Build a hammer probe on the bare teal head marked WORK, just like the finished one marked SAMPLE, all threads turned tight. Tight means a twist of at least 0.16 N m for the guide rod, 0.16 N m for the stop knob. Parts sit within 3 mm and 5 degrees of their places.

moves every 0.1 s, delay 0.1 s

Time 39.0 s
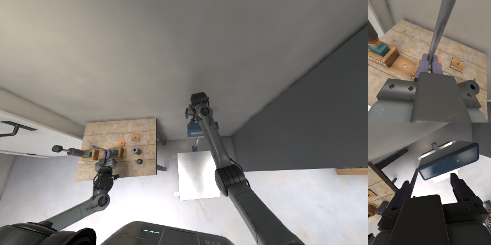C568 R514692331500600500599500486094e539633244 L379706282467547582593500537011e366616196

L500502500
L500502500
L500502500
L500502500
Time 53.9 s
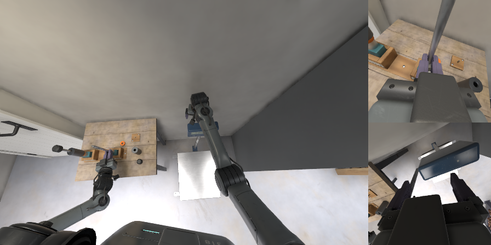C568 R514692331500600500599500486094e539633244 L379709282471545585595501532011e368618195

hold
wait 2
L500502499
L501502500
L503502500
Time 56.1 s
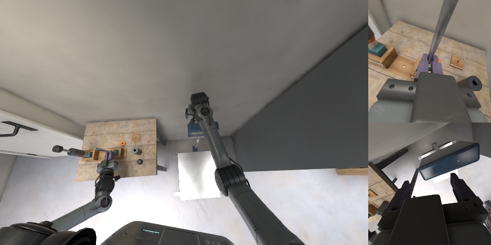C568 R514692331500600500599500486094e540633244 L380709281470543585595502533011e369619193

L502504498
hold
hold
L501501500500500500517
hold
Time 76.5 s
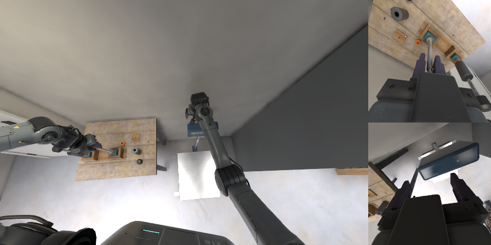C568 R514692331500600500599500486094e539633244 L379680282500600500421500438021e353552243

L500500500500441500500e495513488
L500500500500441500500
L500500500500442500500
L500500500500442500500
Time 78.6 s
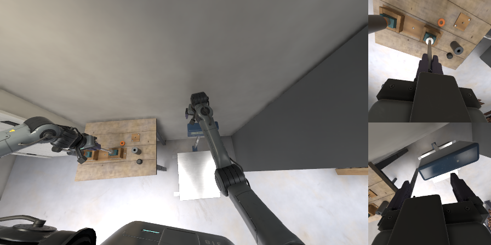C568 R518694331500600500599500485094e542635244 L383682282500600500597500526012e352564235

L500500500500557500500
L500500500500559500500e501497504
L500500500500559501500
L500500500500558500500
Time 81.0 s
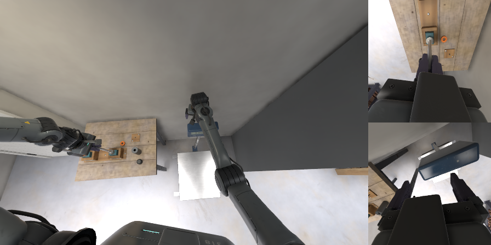C568 R514692331500600500599500486094e539633244 L379681281500600500527500596011e369538265

L499500501500501500500
L499500500500494501500
L500500500500474501500
L500500500500453500500e486505485
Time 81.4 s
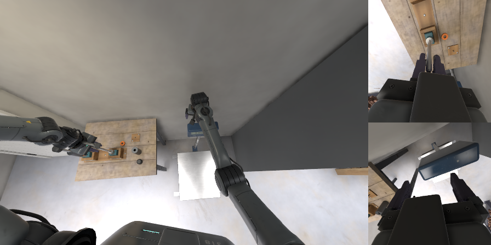C568 R514692331500600500599500486094e539633244 L379681282500600500535500594021e370538265

L500500500500443500500
L500500500500441500500
L500500500500441500500
L500500500500441500500e486512483
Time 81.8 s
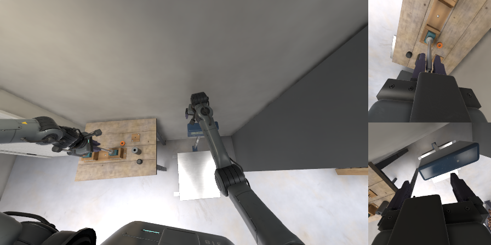C568 R514692331500600500599500486094e539633244 L379680282500600500457500590021e363541258

L500500500500442500500
L500501500500442500500
L500501500500441501500
L500500500500442501500
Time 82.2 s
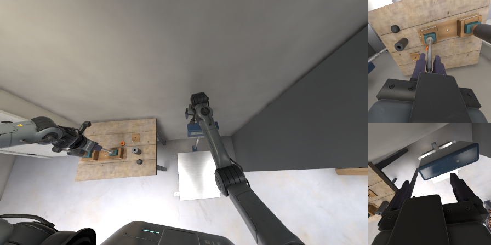C568 R514692331500600500599500486094e539633244 L379681282501600500403501523021e356547249

L500500500500442500500e491514484
L500500500500442500500
L500500500500441500500
L500500500500441500500
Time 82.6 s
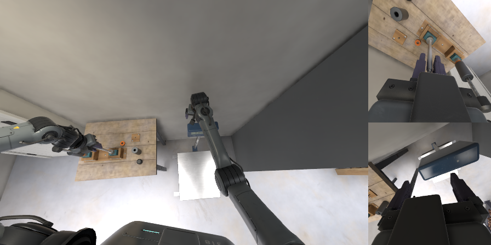C568 R514692331500600500599500486094e539633244 L379681282500600500421500438021e352554242

L500500499500442500500e497510492
L500500499500442500500
L500500500500441500500
L500500500500441500500
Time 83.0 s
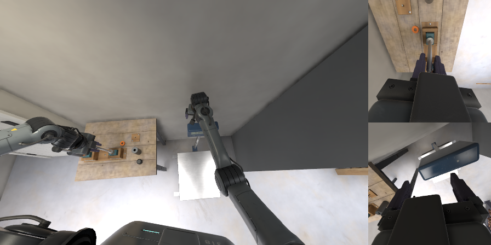C568 R514692331500600500599500486094e539633244 L379681281500600500499500400021e350559237

L500500499500442500500
L500500500500441500500
L499500500500441500500
L499500500500441500500
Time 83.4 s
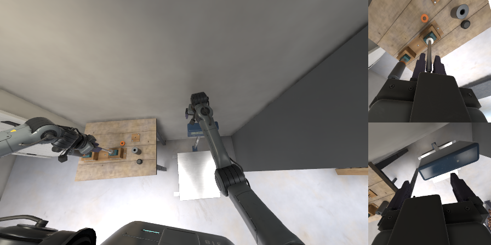C568 R514692331500600500599500486094e539633244 L379681282500600501578500437021e349561235

L500500501500441500500
L501500500500446499500
L500500500500467500500
L500500500500489500500
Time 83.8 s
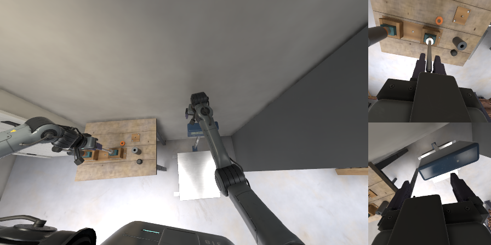C568 R514692331500600500599500486094e539633244 L379681282500600500598500520021e349563234

hold
L500500499500500500500
hold
hold
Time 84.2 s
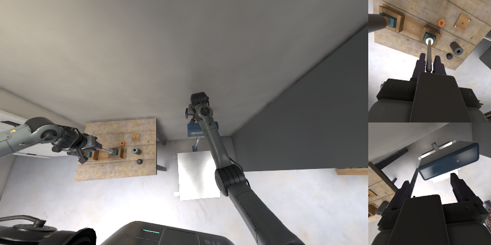C568 R514692331500600500599500486094e539633244 L379681281500600500596500530021e349563234

L500500500500501500478
hold
hold
L500500501500503500500
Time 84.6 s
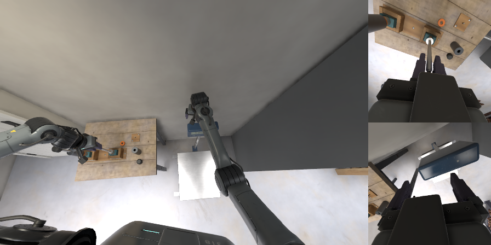C568 R514692331500600500599500486094e539633244 L379681281500600500596500529021e349563234

L500500501500522500500
L500500500500542500500e500497502
L500500500500551500500
L500500500500552500500
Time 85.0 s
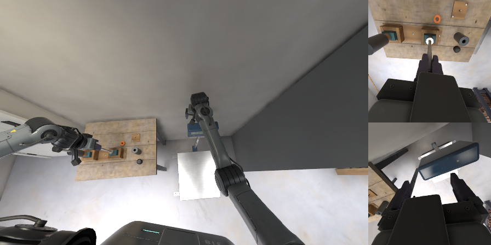C568 R514692331500600500599500486094e539633244 L379681281500600500599500486011e349563234

L500500500500553500500e501497504
L500500500500553500500
L500500500500553501500
L500500500500552501500
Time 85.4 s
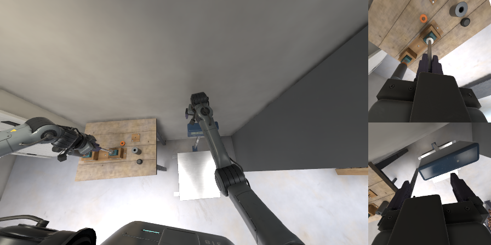C568 R514692331500600500599500486094e539633244 L379681281500600500558500419011e350561235

L500500500500552500500e502495506
L499500500500553500500
L500500500500553501500
L500500500500553501500
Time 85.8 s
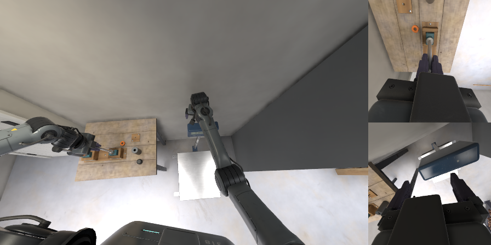C568 R514692331500600500599500486094e539633244 L379681281500600500482500402011e350559237

L500500500500552500500e504489510
L499500500500552500500
L500500500500553500500
L500500500500553501500
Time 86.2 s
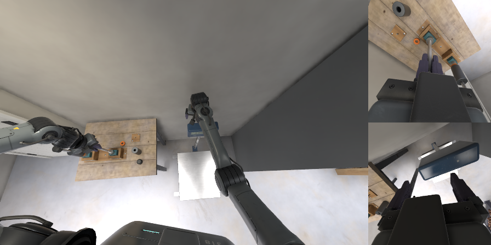C568 R514692331500600500599500486094e539633244 L379681281500600500417500445011e352555241

L500500500501553500500e509484516
L500500500500549500519
L500500500500530500500
L500500500500511500500
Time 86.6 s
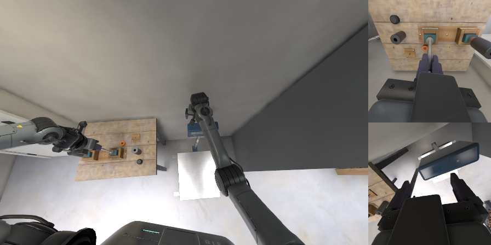C568 R514692331500600500599500486094e539633244 L379681282500600500401500515011e355549247

hold
hold
hold
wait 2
L500488500500500500512
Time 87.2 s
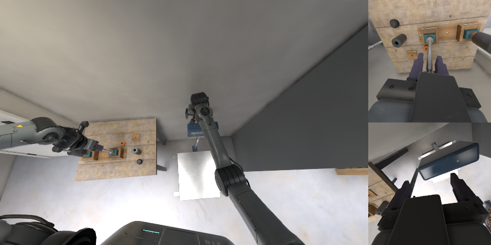C568 R514692331500600500599500486094e539633244 L379681282500600500402500520030e356548248

L500477498500498500500
L499481491500491497500
L498492480500482494500
L498499471499474492500
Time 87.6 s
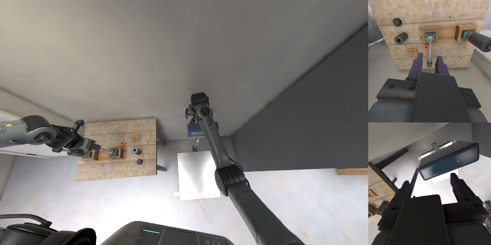C568 R514692331500600500599500486094e539633244 L379675280502600500401502514039e356542245

L498503468499468491500
L502507474499462492500
L507510483499458495500
L512512494500456498500
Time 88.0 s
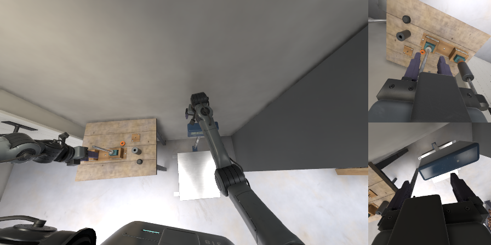C568 R514692331500600500599500486094e539633244 L379675268513599503407513466042e355538237

L514513502501455500500
L515515507501455501500
L517515510502455501500
L518515514504454501500
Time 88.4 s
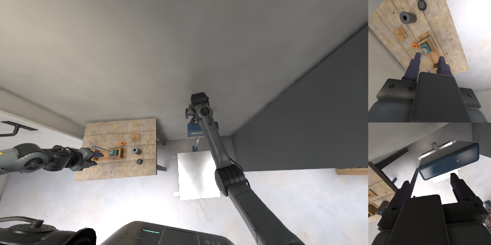C568 R514692331500600500599500486094e539633244 L385681267509599512449515415042e351546234

L519515515506454501500
L519516516507455500500
L519516518509456499500
L519516519510456498500
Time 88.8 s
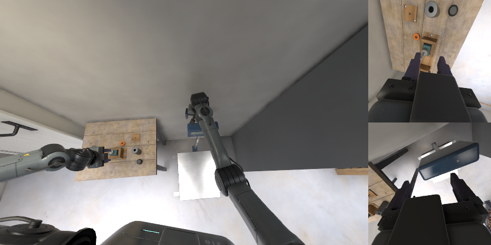C568 R514692331500600500599500486094e539633244 L393688274496597522515523404042e349565231

L518515519511455497500
L516515519511455496500
L513516518511456496500e517557495
L509516516511456495500e521554493
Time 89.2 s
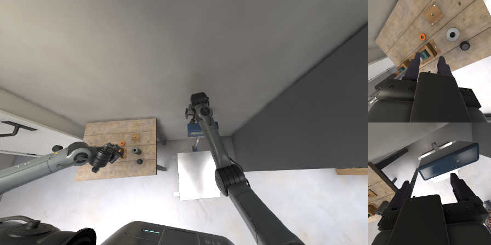C568 R514692331500600500599500486094e539633244 L401695282482594530573533440042e352590229

L506517514510456495500e525553492
L503516515510456495500e531552490
L502516514510456495500
L498517512509455496500
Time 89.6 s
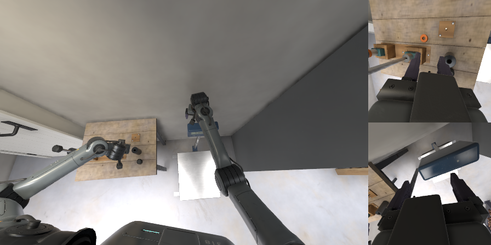C568 R514692331500600500599500486094e539633244 L404702290469591528595531505042e363614226

L495517511509455497500
L493517510509455499500
L490517510509455501500
L488516509508455503500
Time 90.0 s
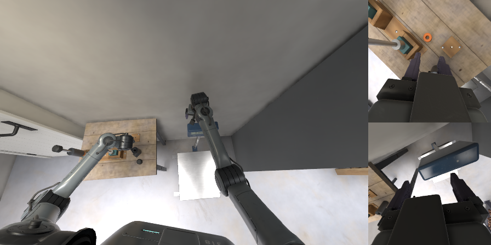C568 R514692331500600500599500486094e539633244 L402710294458589515570522568042e383634220

L485515509508456505500
L482515509508456507500
L479514508508456510500
L478513508507458513500
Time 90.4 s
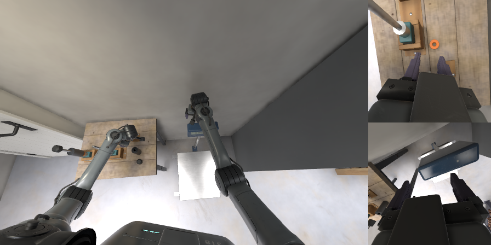C568 R514692331500600500599500486094e539633244 L395717298449586492509515598042e396641225

L478512507506462515500
L482508506504471513500
L487504504503482510500
L493502502502492505500
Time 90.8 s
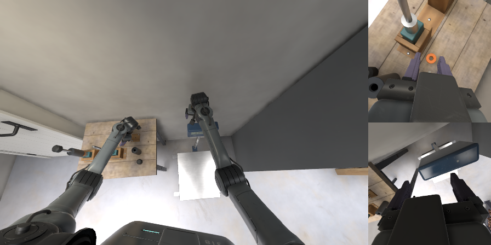C568 R514692331500600500599500486094e539633244 L387723300445576467453504588042e403640240

hold
hold
L499500501500500500500
hold
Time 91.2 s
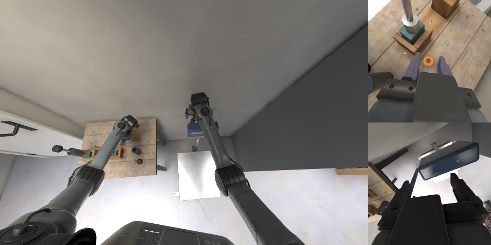C568 R514692331500600500599500486094e539633244 L386723300444574464446500584042e403639242

hold
L498512499
L495524498e506499508
L495526498
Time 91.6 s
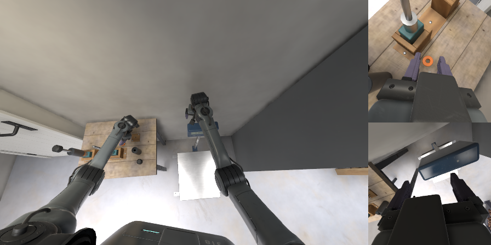C568 R514692331500600500599500486094e539633244 L385726300444574464446500584042e404639244

L496522498
L496517499
L497512499
L499506500
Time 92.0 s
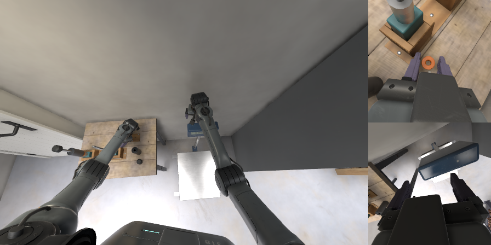C568 R514692331500600500599500486094e539633244 L383735299444574463446500584042e408638249

L500502500
hold
L500500500500500500460
L500500500500500500460
L500500500500500500460
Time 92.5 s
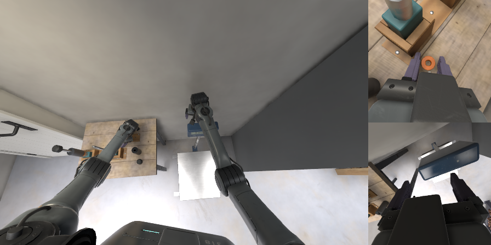C568 R514692331500600500599500486094e539633244 L383737299444574464446500584042e409638250

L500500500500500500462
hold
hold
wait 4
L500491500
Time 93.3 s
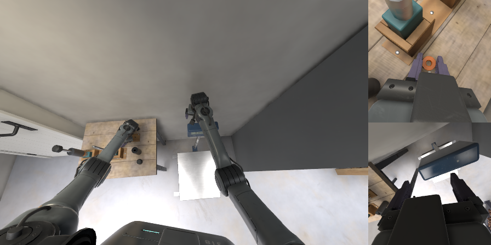C568 R514692331500600500599500486094e539633244 L383737299444574464446500584033e409638250

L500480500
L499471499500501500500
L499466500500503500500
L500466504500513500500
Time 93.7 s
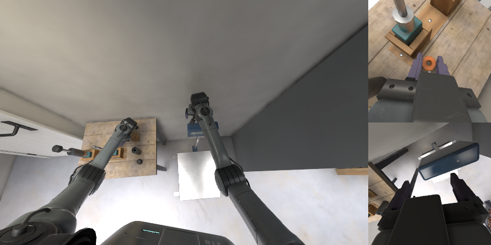C568 R514692331500600500599500486094e539633244 L383727299443575465447500585033e404639243

L500469507500525501500
L501470510500536501500
L502469512499543501500
L504467513499545500500
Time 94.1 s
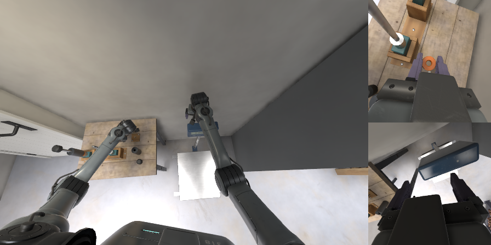C568 R514692331500600500599500486094e539633244 L383713303433574492488499599033e391637232

L505466512500545500500
L505465508500542500500e445444504
L504464503499538500500
L501460497499534500500
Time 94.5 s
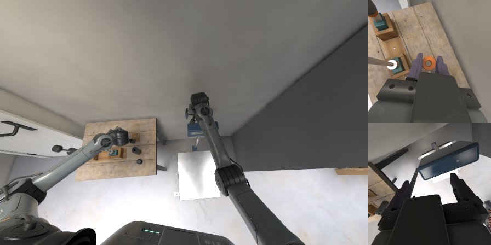C568 R514692331500600500599500486094e539633244 L385698307442574535551499586033e367618230

L498457490499529499500
L494452483499524499500
L492448479500520500500
L490448475500516500500
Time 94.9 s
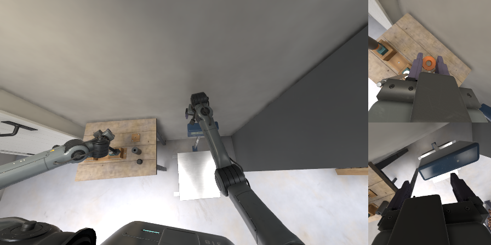C568 R514692331500600500599500486094e539633244 L384678302461574554581500558033e351584231

L490454472500513500500
L490468471500509500500e507435499
L491483472500506500500e507462498
L493499479e502489500
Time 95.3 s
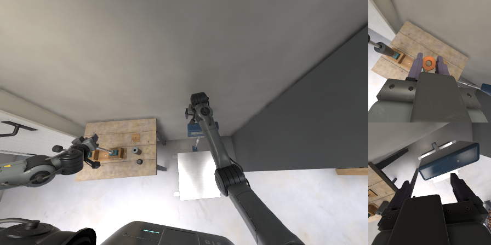C568 R514692331500600500599500486094e539633244 L380661289471575560590500544033e350548230

L494510486501502500500
L496510493
hold
L500500500
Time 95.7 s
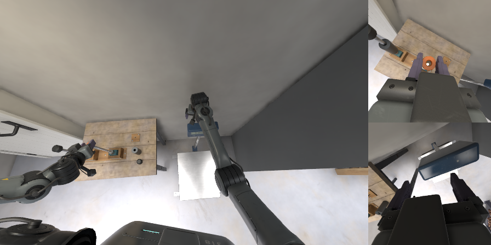C568 R514692331500600500599500486094e539633244 L378663284473574561591500541033e350548231

hold
hold
L500503500
L500505499
L500506499
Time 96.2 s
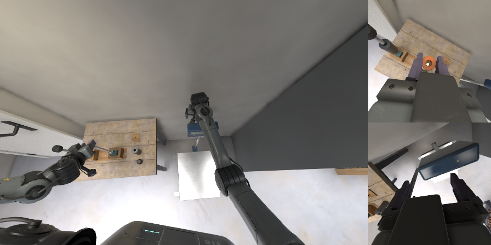C568 R514692331500600500599500486094e539633244 L378664284473574561591500541033e350548230

L500506500
L500505500
L500505500
L500506500
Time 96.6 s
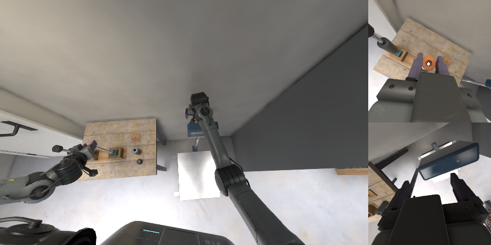C568 R514692331500600500599500486094e539633244 L378666284473574561591500541033e349552230

L500506500
L500505500
L500505500
L500505500
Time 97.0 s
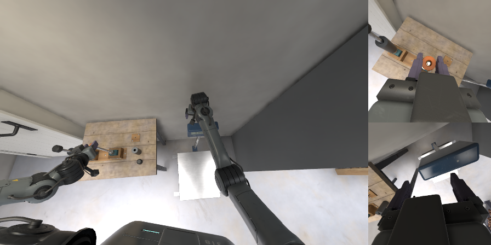C568 R514692331500600500599500486094e539633244 L378669284473574561591500541033e349555230

L500504500
hold
L500500500
hold
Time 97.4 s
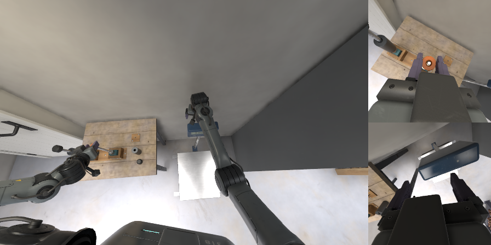C568 R514692331500600500599500486094e539633244 L378670284473574561591500541033e349556230

L500501500
L500511500
L500525500
L500540500
L500551500
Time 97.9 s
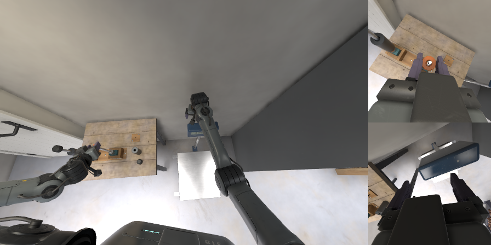C568 R514692331500600500599500486094e539633244 L378676284473574561591500541033e348563229

L501555499
L500553499
L500545499
L500534500
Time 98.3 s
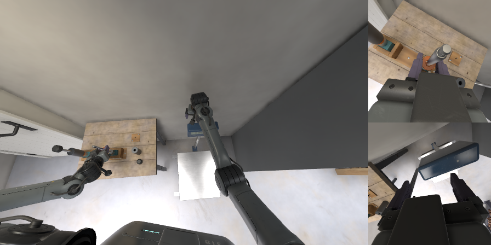C568 R514692331500600500599500486094e539633244 L378699284473574561591500541033e350586225

L500523500
L500514500499500500517
L500507500
hold
